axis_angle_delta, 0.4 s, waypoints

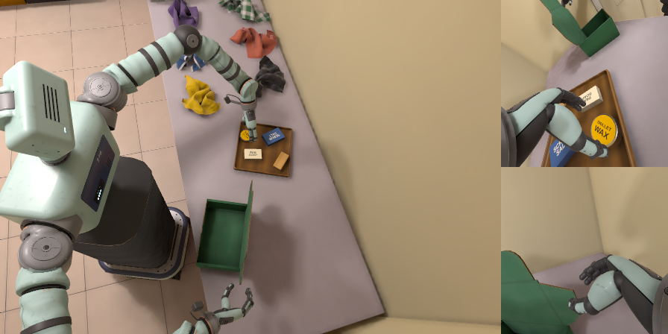R 518 -252 203, 17 85 -50, 98 -20 0, 36, tips 13 15 104, 18 64 105, 3 64 105. L 492 377 64, 0 0 -100, -46 89 0, 74, tips 12 4 104, 18 -82 105, 4 -83 105. Base. Camera 456 -299 1180, 5 42 -91, 99 10 10

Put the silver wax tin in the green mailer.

right position: 0.0 0.0 0.0; gripper: 3.7; thumb: 0.0 0.0 0.0; middle: 0.0 0.1 0.0
left position: -0.5 0.3 -4.4; rotation: 0.00 -0.24 -0.97 1.1; gripper: 7.4; thumb: 0.0 0.0 0.0; index: 0.0 0.0 0.0; middle: 0.0 0.0 0.0
base: 0.0 0.0 0.0
